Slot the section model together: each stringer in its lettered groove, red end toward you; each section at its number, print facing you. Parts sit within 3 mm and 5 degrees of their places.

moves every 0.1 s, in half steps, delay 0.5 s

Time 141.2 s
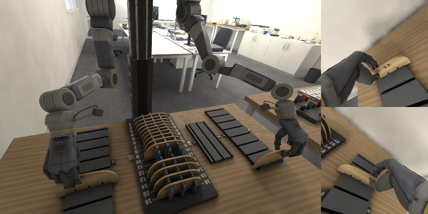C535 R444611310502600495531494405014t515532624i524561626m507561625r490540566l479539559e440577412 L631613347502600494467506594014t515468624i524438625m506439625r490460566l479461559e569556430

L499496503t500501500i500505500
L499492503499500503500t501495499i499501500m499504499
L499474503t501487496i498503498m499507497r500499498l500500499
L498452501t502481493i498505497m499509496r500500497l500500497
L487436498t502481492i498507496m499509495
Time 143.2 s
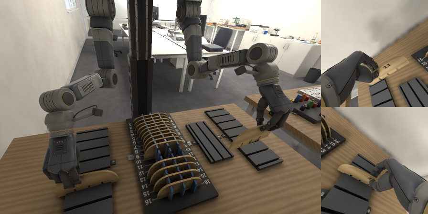C535 R444611310502600495531494405014t515532624i524561626m507561625r490540566l479539559e440577412 L589578342503600494467506594001t515462624i524446625m506447626r491459557l479460552e551565430

L394500502
L394500502
L394500502
L396504503
L404516503
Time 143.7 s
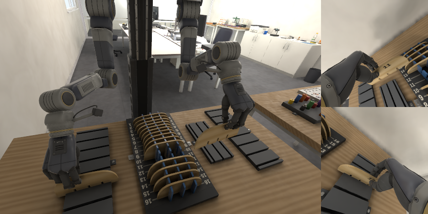C535 R444611310502600495531494405014t515532624i524561626m507561625r490540566l479539559e440577412 L559578342502600494467506594001t515462624i524446625m506447626r490458556l478458551e541570435

L419528502
L451532503
L480528504
L497516503
hold
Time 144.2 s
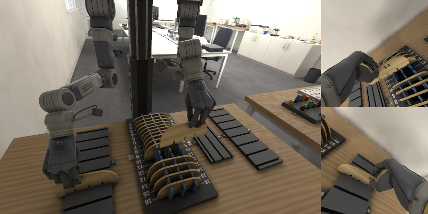C535 R444611310502600495531494405014t515532624i524561626m507561625r490540566l479539559e440577412 L530579342502600494467506594001t515462624i524446625m506447626r490458556l478458551e532571436

hold
hold
hold
hold
L503498503
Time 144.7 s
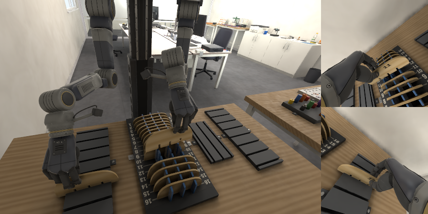C535 R444611310502600495531494405014t515532624i524561626m507561625r490540566l479539559e440577412 L521586342502600494467506594001t515462624i524446625m506447626r490458556l478458551e529572438

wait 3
L503502503497502503500
L503508503495504506500
L503518503494506506500
L503526503494506506500
L501534504
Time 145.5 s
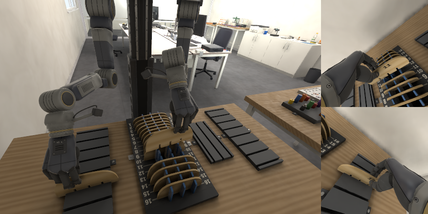C535 R444611310502600495531494405014t515532624i524561626m507561625r490540566l479539559e440577412 L521586342502600494467506594001t515462624i524446625m506447626r490458556l478458551e529572438

L501540502
L501546502
L501546502
L501544504
L501540504503500501500
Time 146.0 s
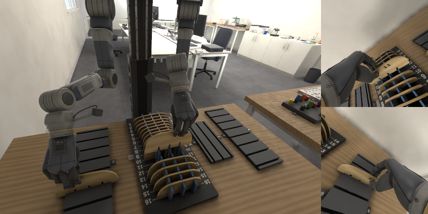C535 R444611310502600495531494405014t515532624i524561626m507561625r490540566l479539559e440577412 L521591342497599490471508595001t515462624i524446625m506447626r490458556l478458551e531574442

L503534501509500503500
L502528499517500507500
L502518499517500507500
L501510502512500505500
L501502502
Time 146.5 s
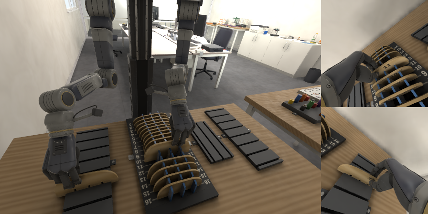C535 R444611310502600495531494405014t515532624i524561626m507561625r490540566l479539559e440577412 L521603342497600491470508595001t515462624i524446625m506447626r490458556l478458551e531576446

hold
hold
Rt500504500i500494500m500496500 L501500504501500497500t500491497i499504499m500505498
Lt500501500i500501500m500501500
Rt500504500i500494499m500496500 Lt500502500i500498500m500499500
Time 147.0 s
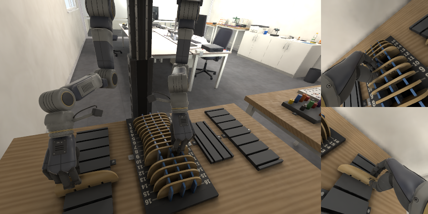C535 R444611310502600495531494405014t515532624i524561626m507561625r490540566l479539559e440577412 L521609342492600503470495595001t515462625i524446625m506447626r490458556l478458551e531574442

Rt500504500i500493499m500495500 L501498504t500503500i500497500m500497500
Rt500504500 L501490504t500503500i500496500m500496500
Rt500499500i499500500m500495500 L501476504499500503500t500505500i500494500m500493500r500501502l500501501
Rt500504499i499498500m499499500 L506454511i500496500m500494499r500502506l501503503
R501494502t501511496i499495498m499497498r500500499l500500499 L515442520t500502500m500497499r500501505l500501504
R501474502t502518494i499492497m499495497r500500497l501500497 L527452538499500498500r500501503l500501503
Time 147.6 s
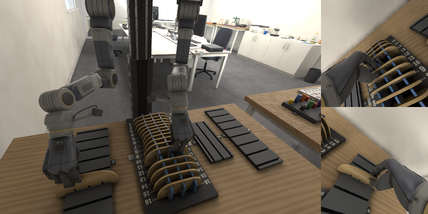C535 R444611310502600495531494405006t515536624i524556626m507557625r490540566l479539559e440577412 L521609342494600503470495595004t515464625i524445626m506446626r490458556l478458551e531574442

R503452503t502519493i498491496m500493496 L538466555499498496500t500499500r500500502l500501506
R513436507m500492496r500500497 L543474564r500500502
R523428512i497491496r500500497l501501497 L544478566499498498500r500500502
R536418514 L542482566r500500502
R548412518r500500497 L540484567501500497500r500500502
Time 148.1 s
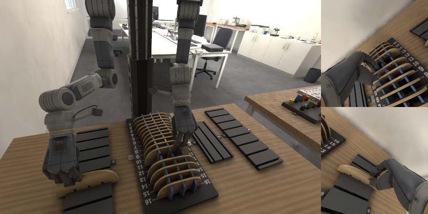C535 R444611310502600495531494405003t515536625i524554626m506554626r490540566l478539559e440576412 L523601344493600503470495595015t515469625i524439625m506438625r490460560l478460553e532574442

R557414522r500500497l500500498 L539486570501500496500r500500502
R567422525 L537488572499498496500r500500502
R580446529 L534490573
R592468534t502517494r499501498l500501498 L532492574
R597486536 L528496575501500497500
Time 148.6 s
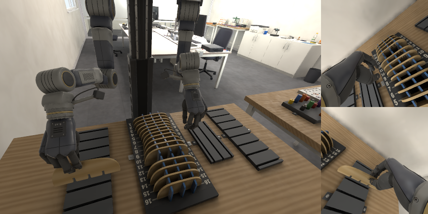C535 R449594311502600494531494405001t515538624i523553625m507554625r491540561l479540555e441575409 L534594361495600501469497595014t515468625i524439625m506439625r490460563l478461559e534579454

R599496536 L526498576
R599502536 L524500576
R599502536r500502499l500501499 L522500575499498498500
R599502536 L522500575
R597504534 L521502573
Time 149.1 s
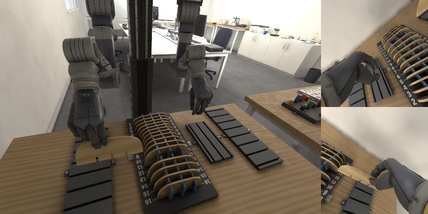C535 R469577318502600494531494405001t515538624i523553625m507554625r490540558l479540552e446573406 L544591380497600501468499595014t515468625i524439625m506439625r490460566l478461559e535581470

R587516531 L518502564501500497500
R573530525 L514500552e492482555
R545532515 L510500537e497486539
R517528507 L505500522500500500500
R501516504 L501498510
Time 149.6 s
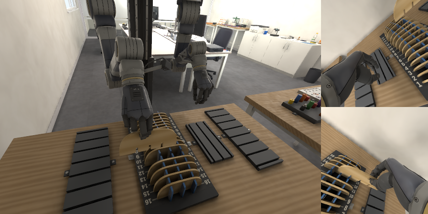C535 R497577328502600495531494405001t515538624i523553625m507554625r490542556l478542551e453573408 L551591401499600500467500594014t515468625i524439625m506439625r490460566l478461559e533580491

hold
R498498501
hold
hold
hold
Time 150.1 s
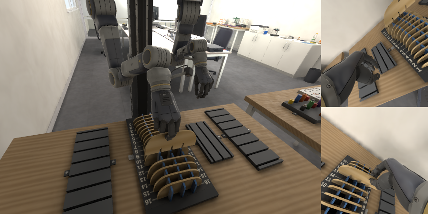C535 R513584333502600495531494405001t515538624i523553625m507554625r490543556l478542550e457573410 L554591413500600500467500594014t515468625i524439625m506439625r490460566l478461559e530575504

L496502501
hold
hold
hold
R497506499501500496500
R495518497504502492500
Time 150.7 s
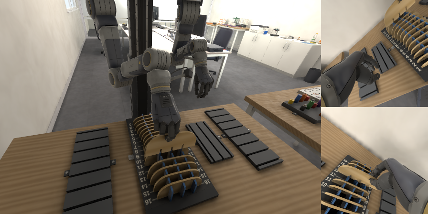C535 R513585333502600495531494405001t515538624i523553625m507554625r490543556l478542550e457573411 L555591413500600501467500594014t515468625i524439625m506439625r490460566l478461559e530575505

R496532499
R498540501501500497500
R498544501
R498544501
R499546503
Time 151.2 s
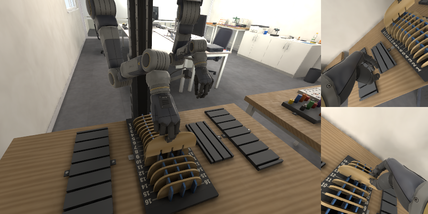C535 R513586333504600495530494405001t515538624i523553625m507554625r490543556l478542550e456573411 L554591413500600501467499594014t515468625i524439625m506439625r490460566l478461559e530575505

R499546503
R497542503495500497500
R497536503491500497500
R497528505489500497500
R499516504488500495500
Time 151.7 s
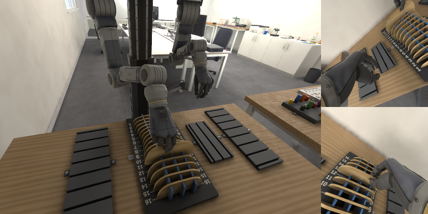C535 R513598332505600497530495405001t515538624i523553625m507554625r490543556l478542550e454575414 L554591413500600501467500594014t515468625i524439625m506439625r490460566l478461559e530575505

R499508503
hold
hold
Rt502513496i499493498m499494497
R499508503504500499500t501504499i500498499m500498499
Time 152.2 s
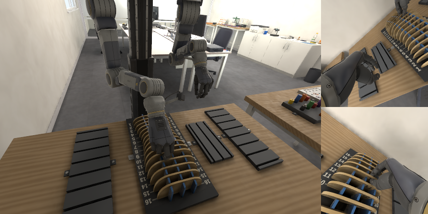C535 R513607332508599490530488405001t515538624i523553625m507554625r490543556l478542550e450578419 L554591413500600501467500594014t515468625i524439625m506439625r490460566l478461559e530575505

Rt500499500i500501500m500501500
R499504503t500498500i500502500m500503500
R499486503501500502500t500497500i500504500m500504500
R493464504501500504500t500496500i500504500m500506500
R464448513503500503500t500495500i500506500m500506500r500500503l500499503
